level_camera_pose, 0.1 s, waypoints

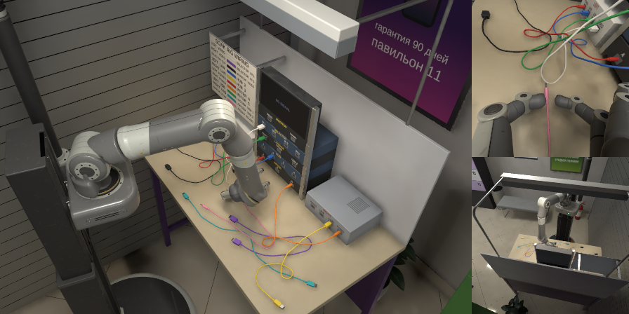R -1 1304 1191, -20 69 70, 91 -13 40, 14, tips 0 -20 158, 30 122 159, 0 17 161, -30 125 157. Camera 1338, 0 69 73, 100 0 0
R500826548480569570591487540014t500500500i500500500m500500500r500500500

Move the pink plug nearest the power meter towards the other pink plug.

R499829549480569569591487540014i500503497r500499500
